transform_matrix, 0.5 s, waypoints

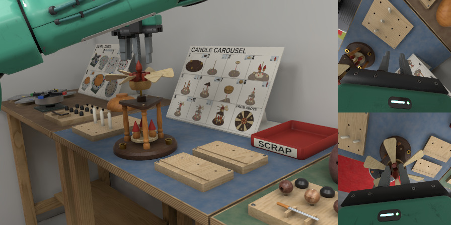R 572 -7 263, 1 1 -100, 50 -87 0, 22. L 649 211 255, -4 6 -100, 87 48 -1, 25. Base. Camera -12 -865 362, 59 77 -24, 78 -62 -6
right matrix: 0.867 0.499 0.014 0.572 0.499 -0.867 0.014 -0.007 0.019 -0.005 -1.000 0.263; gripper: 0.022
left matrix: -0.483 0.875 -0.040 0.649 0.872 0.485 0.061 0.211 0.072 -0.005 -0.997 0.255; gripper: 0.025
base: 0.000 0.000 0.000

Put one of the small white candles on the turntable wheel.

right matrix: 1.000 0.021 0.009 0.603 0.021 -1.000 -0.001 -0.091 0.009 0.001 -1.000 0.299
left matrix: -0.858 0.253 -0.446 0.626 0.232 0.967 0.102 0.212 0.458 -0.016 -0.889 0.177
